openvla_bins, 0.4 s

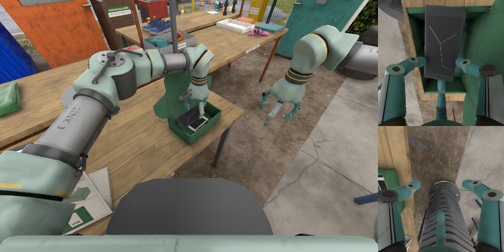R 320 -44 527, 0 64 77, 34 72 -60, 93, tips 0 -54 146, 48 27 146, -47 27 146. L 38 -75 651, 0 65 76, -96 -21 17, 60, tips 0 41 146, 36 -21 146, -28 -14 145. Base. Head 0 50. Camera 1377, 0 -64 -77

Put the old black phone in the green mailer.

128 128 128 128 128 128 167 128 128 128 128 128 128 128 128 128 139 116 142 128 127 127 80 128 128 128 128 128 128 128 128 128 128 128 128 128 128
